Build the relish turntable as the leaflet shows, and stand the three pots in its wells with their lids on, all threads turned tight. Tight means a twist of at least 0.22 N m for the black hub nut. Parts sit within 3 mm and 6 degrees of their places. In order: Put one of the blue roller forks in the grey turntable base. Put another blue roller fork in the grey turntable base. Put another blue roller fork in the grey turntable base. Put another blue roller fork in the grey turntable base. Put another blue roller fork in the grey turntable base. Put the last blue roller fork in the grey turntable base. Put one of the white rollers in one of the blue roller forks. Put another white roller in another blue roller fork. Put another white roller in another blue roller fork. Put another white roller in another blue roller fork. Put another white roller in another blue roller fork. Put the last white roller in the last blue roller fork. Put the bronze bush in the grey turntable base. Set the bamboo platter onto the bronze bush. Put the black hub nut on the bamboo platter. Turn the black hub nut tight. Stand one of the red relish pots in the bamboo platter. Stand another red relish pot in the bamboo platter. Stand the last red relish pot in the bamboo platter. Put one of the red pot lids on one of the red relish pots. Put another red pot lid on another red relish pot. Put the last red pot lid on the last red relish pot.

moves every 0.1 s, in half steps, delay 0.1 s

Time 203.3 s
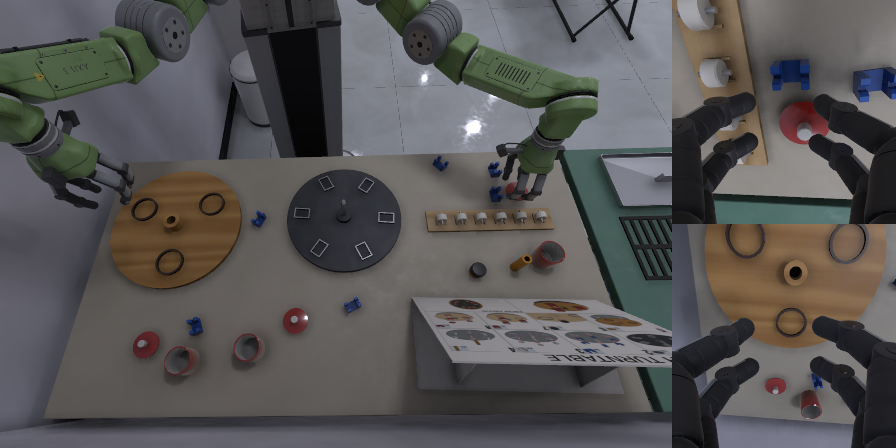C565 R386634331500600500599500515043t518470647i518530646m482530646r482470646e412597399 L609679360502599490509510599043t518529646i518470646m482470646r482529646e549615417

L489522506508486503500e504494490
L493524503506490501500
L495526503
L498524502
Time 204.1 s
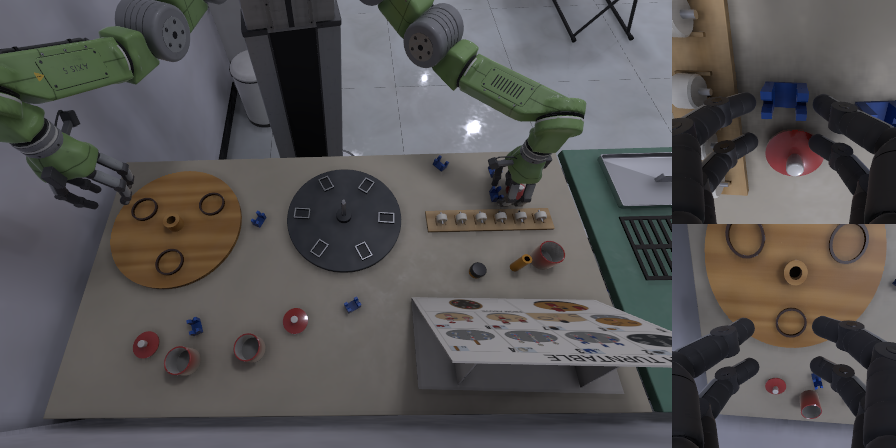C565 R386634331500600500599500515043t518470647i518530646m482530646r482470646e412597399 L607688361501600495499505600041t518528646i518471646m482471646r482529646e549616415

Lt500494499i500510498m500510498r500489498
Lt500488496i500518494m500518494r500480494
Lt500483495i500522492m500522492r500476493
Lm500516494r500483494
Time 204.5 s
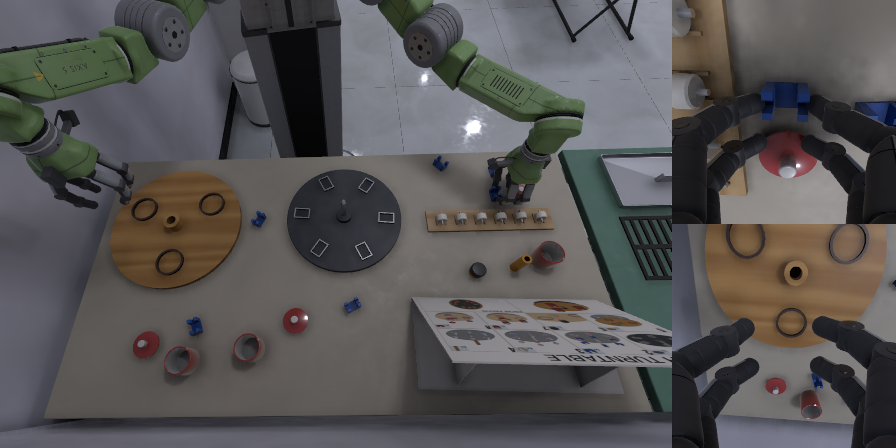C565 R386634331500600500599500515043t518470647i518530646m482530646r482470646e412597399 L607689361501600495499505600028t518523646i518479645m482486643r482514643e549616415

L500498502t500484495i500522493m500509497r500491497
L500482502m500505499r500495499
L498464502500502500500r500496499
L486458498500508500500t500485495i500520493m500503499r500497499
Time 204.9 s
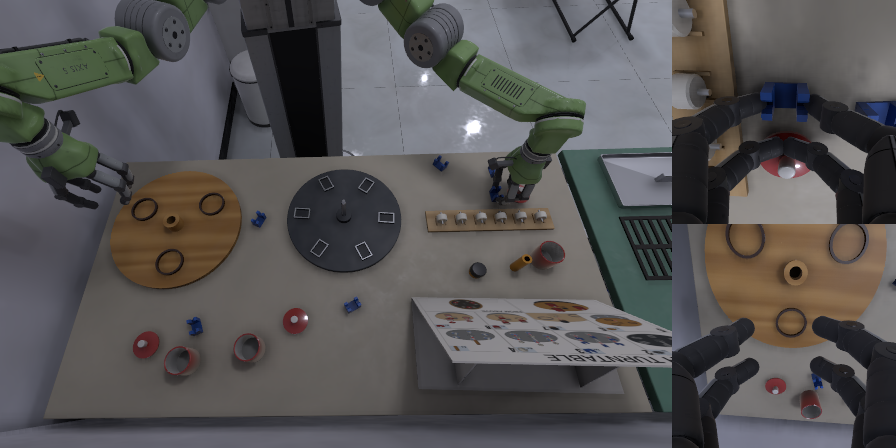C565 R386634331500600500599500515043t518470647i518530646m482530646r482470646e412597399 L607687361501600495499505600027t518522646i518479646m482494641r482506641e549615416

L470462495500516500500t500487496i500518494m500502500r500498500
L445472489502532500500t500488496i500516494m500500501r500501500
L422478479502546500500t500489496i500515495m500499500r500501500
L397484473502562500500t500490497i500513496m500498501r500502501
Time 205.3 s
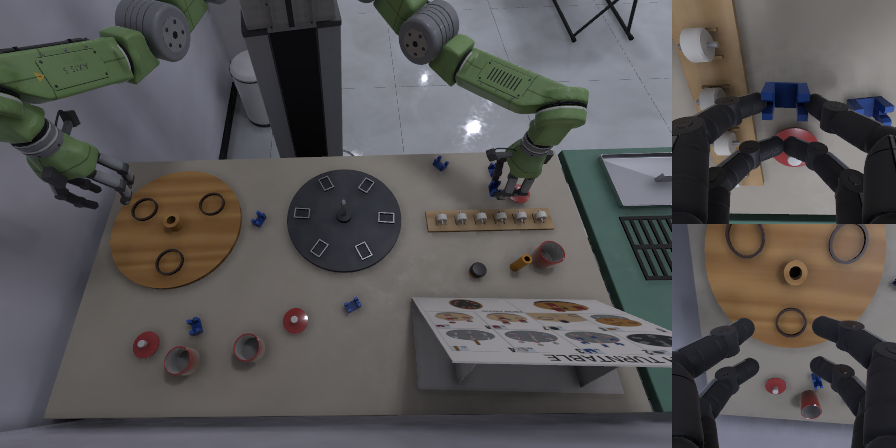C565 R386634331500600500599500515043t518470647i518530646m482530646r482470646e412597399 L599680359500600496516504599028t518523646i518479646m482493642r482507642e543614417

L380488468502572500500t500491497i500512496m500497501r500503501
L372492467502576502500
L372496465502578502500
Re500502498 L372500465500578502500e463492504
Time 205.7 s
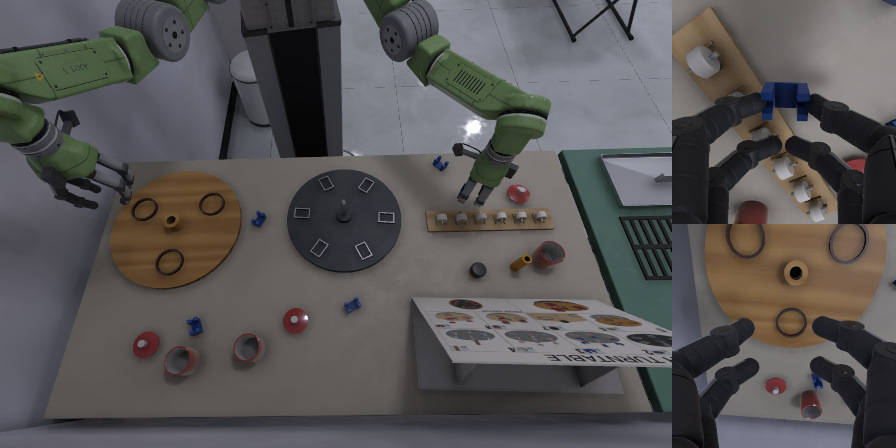C565 R386634331500600500599500515043t518470647i518530646m482530646r482470646e412597399 L575677352499600497562503579028t518523646i518478646m482490643r482510643e533615419

L372504467500578502500t500490497i500514496m500501500r500499500
L372506467499578504500
L374508467499576504500t500489497i500515495m500502499r500498499
L388508469499568504500
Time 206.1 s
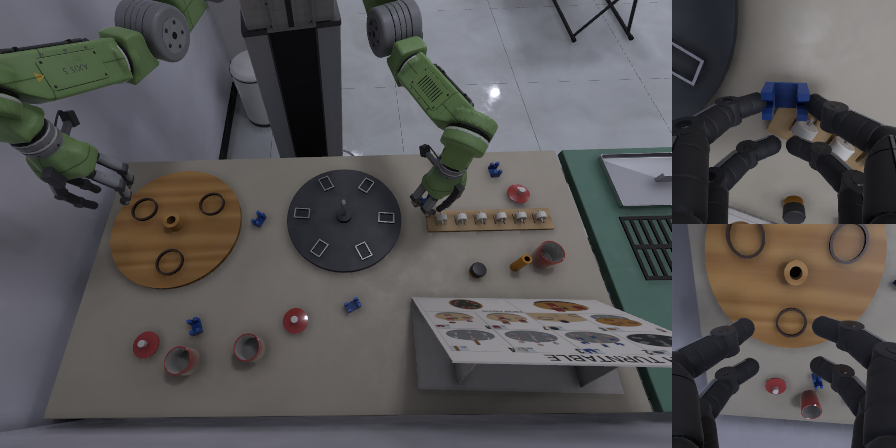C565 R386634331500600500599500515043t518470647i518530646m482530646r482470646e412597399 L548678345497600499594503534028t518523646i518478646m482491643r482510643e526614419

L407508476497558504500t500490497i500514496m500499500
L434508483497540504500t500491497i500513496r500501501
L459506489500524502500i500512496m500497501r500502501
L482504497500512502500t500492497
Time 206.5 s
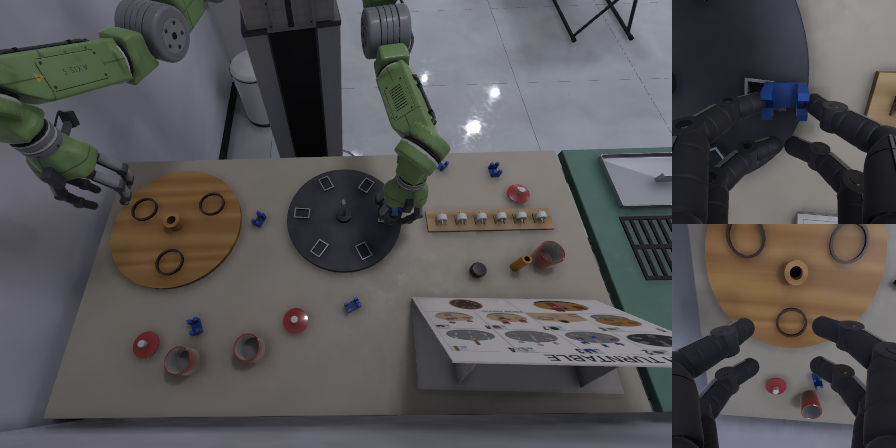C565 R386634331500600500599500515043t518470647i518530646m482530646r482470646e412597399 L531680340496600500600504498028t518523646i518478646m482491642r482509642e523614416

Li500511497r500502501
hold
L502498500t500490497i500513496m500501500r500499500
L500498500t500489497i500515495m500503499r500497499
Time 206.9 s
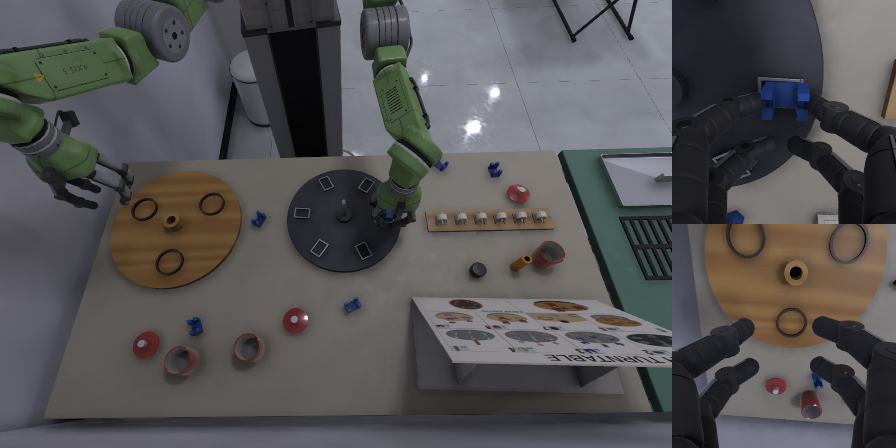C565 R386634331500600500599500515043t518470647i518530646m482530646r482470646e412597399 L529681340495600500600505494028t518523646i518478646m482489643r482511643e523614416

L494496499498502500500
L488494498498504500500t500490497
L490494498498504500500i500513496m500499500r500501500
Lt500492497i500512496m500497501r500502500
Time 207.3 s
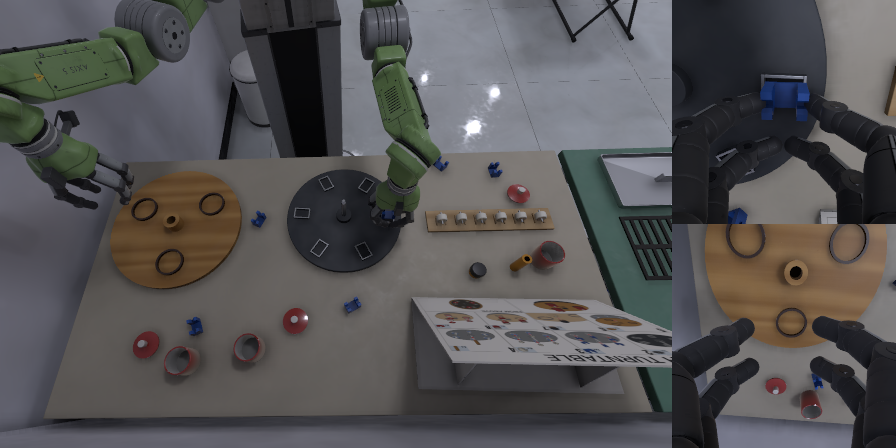C565 R386634331500600500599500515043t518470647i518530646m482530646r482470646e412597399 L528680339495600499600505492028t518523646i518478646m482492642r482508642e523614416

Lt500492498i500511497r500503501
L502500502t500493498m500497501r500503501
Lt500492497i500512496m500499500r500501500
Lt500491497
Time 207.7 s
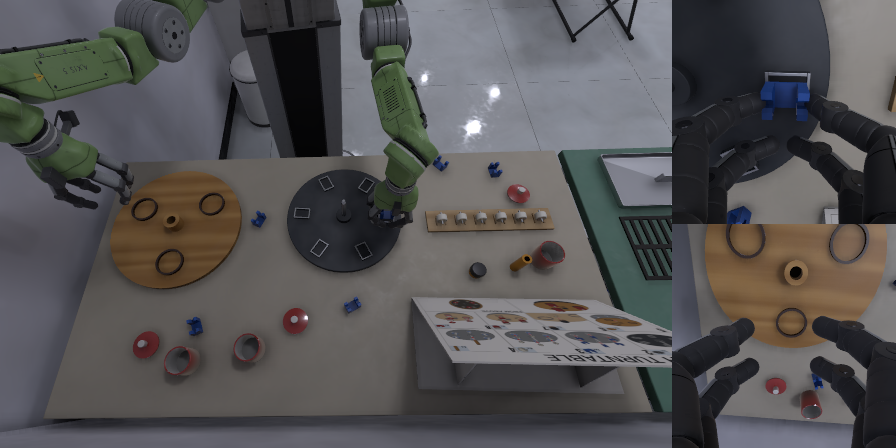C565 R386634331500600500599500515043t518470647i518530646m482530646r482470646e412597399 L528680339495600499600505492028t518523646i518478646m482488643r482511643e523614417

L502500502m500501500r500499500
Lt500489497i500514495m500503499r500497499
Li500515495m500504499
Lm500503499
Li500514496m500501500
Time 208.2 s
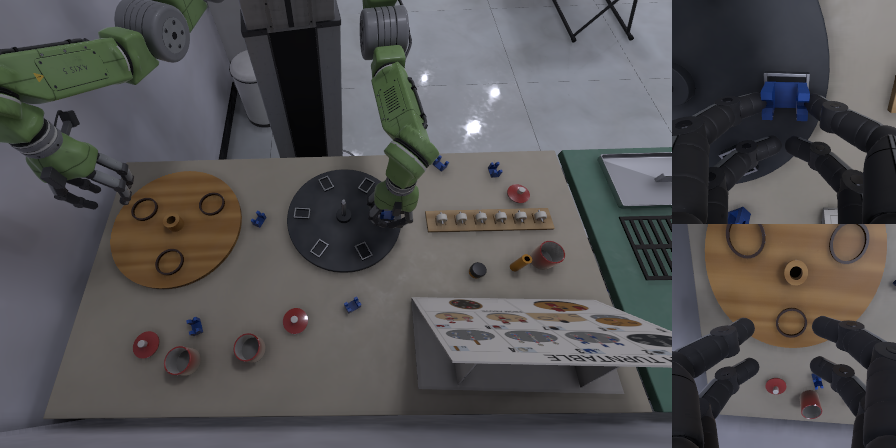C565 R386634331500600500599500515043t518470647i518530646m482530646r482470646e412597399 L528680339495600499600505492028t518523647i518478646m482492642r482508642e523614417

Lt500491497i500512496m500498501r500501501
L502504502t500492497i500511497m500496501r500503501
L502514502500500498500i500510497m500496501r500504501
L500520502t500493498i500509497m500496501r500504501
L500516502t500492497i500511496m500499500r500501500
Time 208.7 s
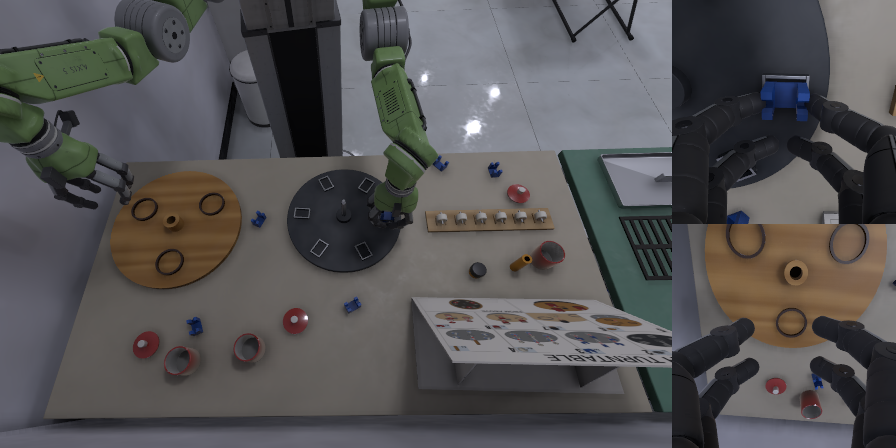C565 R386634331500600500599500515043t518470647i518530646m482530646r482470646e412597399 L528683339496600499600504492029t518523646i518478646m482488643r482512643e523615416

L500510502t500490497i500514496m500503499r500497499
L502510502t500488496i500516495m500506498r500494498
L502508502t500487496i500517494m500507498r500494498
Lt500488496m500504498
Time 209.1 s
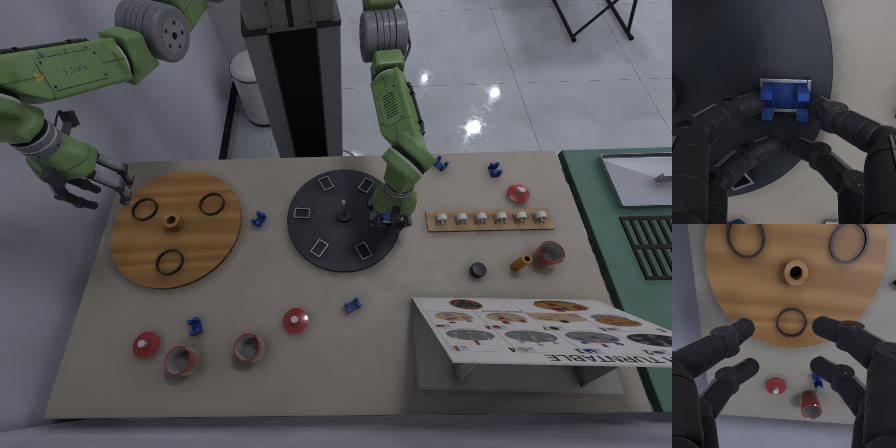C565 R386634331500600500599500515043t518470647i518530646m482530646r482470646e412597399 L528685339496600499600504492028t518522646i518478646m482492642r482508642e523616416

L500500502t500489497i500515495m500501500r500499500
Lt500491497i500513496m500498501r500502501
Lt500492497i500512496m500496501r500504501
Lt500496498i500506498m500499500r500501500
Lt500499500i500501500m500502499r500499499
Lt500501500i500499500m500501499r500499499
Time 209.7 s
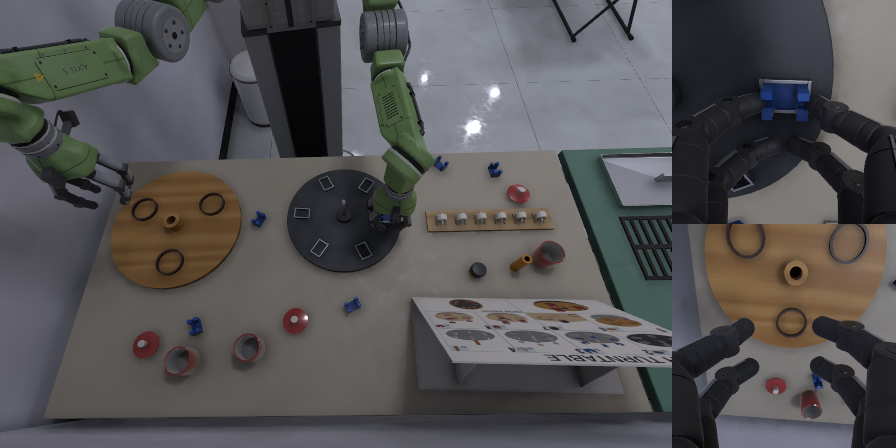C565 R386634331500600500599500515043t518470647i518530646m482530646r482470646e412597399 L528685339496600499600504492032t518525646i518476646m482492641r482508642e523616416

L502498502t500501500i500498500
Lt500502500i500498500m500498500r500502500
Lt500502500i500497500m500497501r500503501
L500490502t500505500i500495500m500491502r500509502
L500472502t500505500i500494500m500484503r500516503
L506460503500504500500t500503500i500497500m500484503r500516503
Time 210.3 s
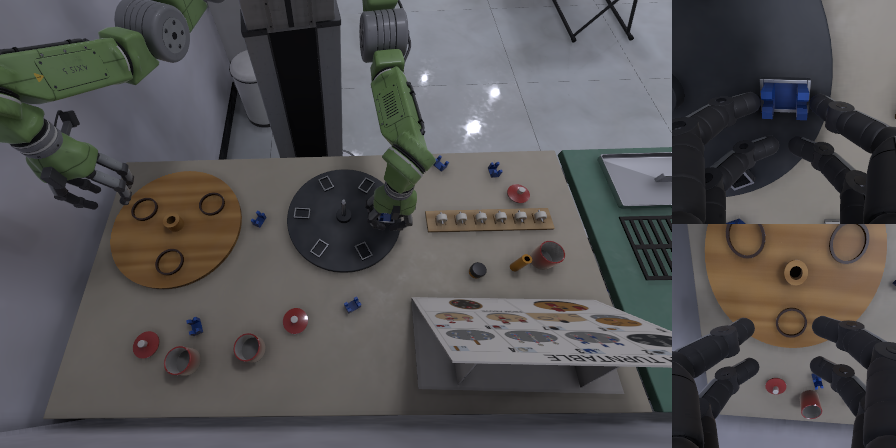C565 R386634331500600500599500515043t518470647i518530646m482530646r482470646e412597399 L528683339496600499600504492041t518529646i518472646m482484643r482517643e523615417

L515462509500508500500m500488503r500512503
L533470520500516500500m500493502r500507502
L555478534500528498500m500496501
L576482543498540498500
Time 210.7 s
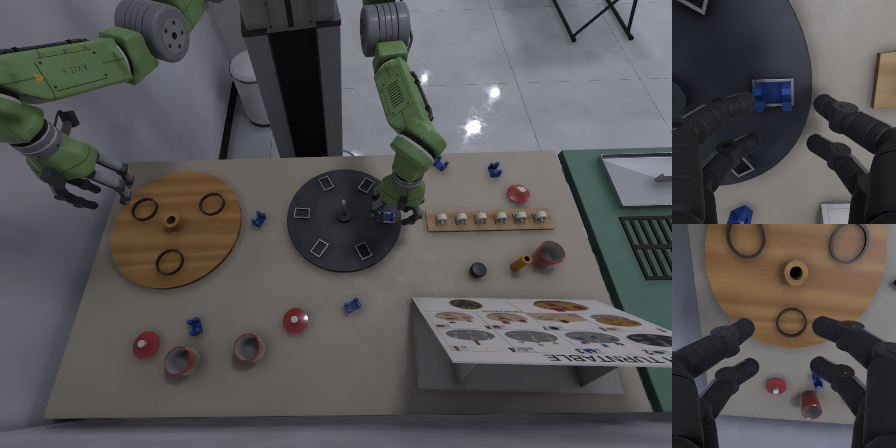C565 R386634331500600500599500515043t518470647i518530646m482530646r482470646e412597399 L534676343496600499598504480043t518530646i518471646m482472646r482529646e524613419

L591486552498550498500r500501500
L602490557500556498500
L604494560500556498500
L606500560500556498500
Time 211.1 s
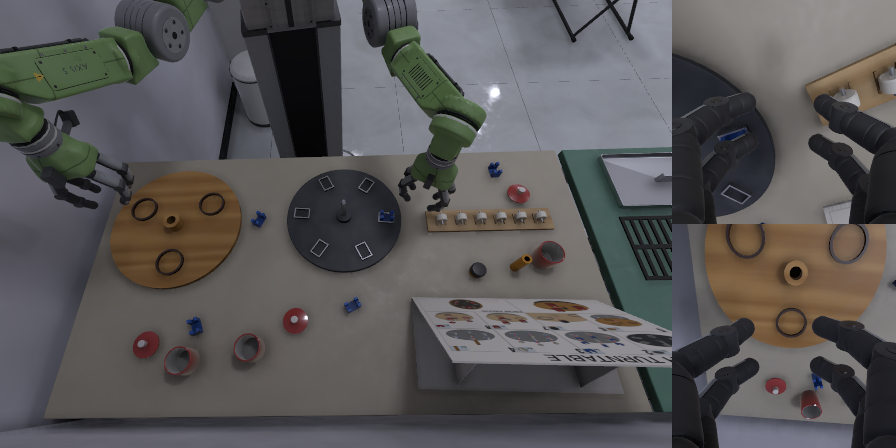C565 R386634331500600500599500515043t518470647i518530646m482530646r482470646e412597399 L554674354497600499584503446043t518530646i518471646m482471646r482529646e527610425

L606502560499558496500
L606502560499558496500
L604506560501556496500
L604508560501556496500
